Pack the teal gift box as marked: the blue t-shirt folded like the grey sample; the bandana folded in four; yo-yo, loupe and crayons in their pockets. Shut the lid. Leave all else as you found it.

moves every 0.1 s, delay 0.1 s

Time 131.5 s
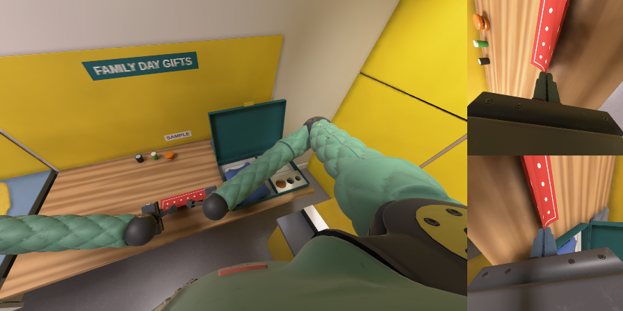C548 R471671334481579558475439575002e583605372 L417671316481579558525561425002e313580261 E482548

R505511489507500503500 L505511489507500502500e502529486
R504511488507500502500 L505511488508500503500e503528488
R504510489507500502500 L504510489508500503500
R504510490507500502500 L504510490507500502500
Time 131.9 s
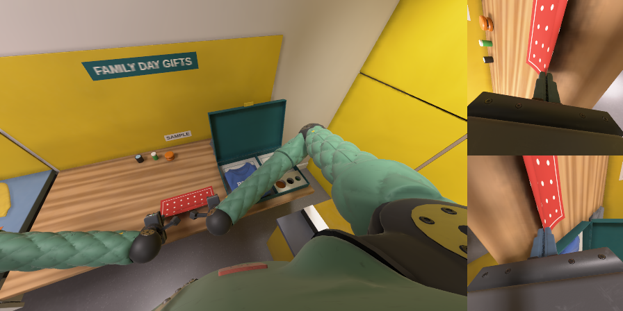C548 R472676329478572566477431569002e580611370 L418676311479572566523569432002e314592257 E482548

R505510491506500502500 L504509491506500502500e504520491
R504507493506500502500 L504506493505500502500e503520488
R503504495505500502500 L503504495505500502500e502516489
R501501497
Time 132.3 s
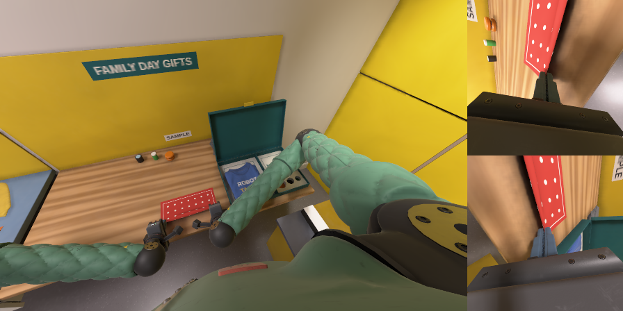C548 R473680326476565572479424562002e578616368 L419680308477566572521575438002e316600253 E482548

hold
hold
L501499499
hold
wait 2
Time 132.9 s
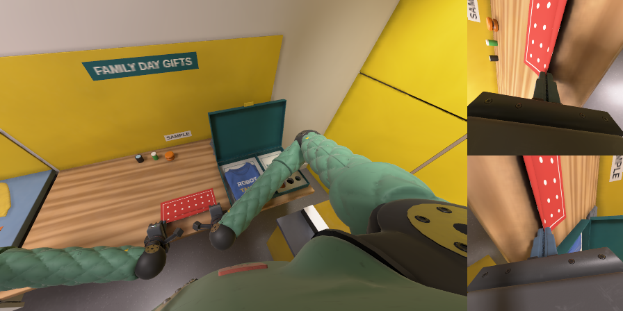C548 R473680326476564573480423561002e577617367 L419681308476564573520577439002e316602252 E482548

hold
R501499499500500500507 L501498499500500500510
R501498499500500500512 L501497500500500500512
R501497500 L501497500
R502496499500500500512 L501496499
R502496497499500500500 L502496497498500500500
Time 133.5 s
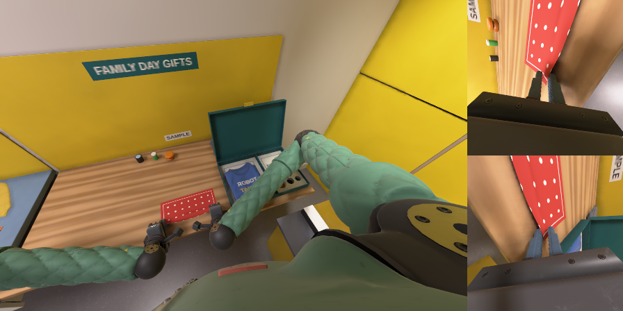C548 R473680326476564573480424561014e577617367 L419680308476564573520576439014e316602252 E482548

R503496494497500499500 L503496494497500499503
R504496491495500498500 L504496491495500498500
R504495489494500498503 L504495489494500498500
R504494491493500498500 L504495491493500498500
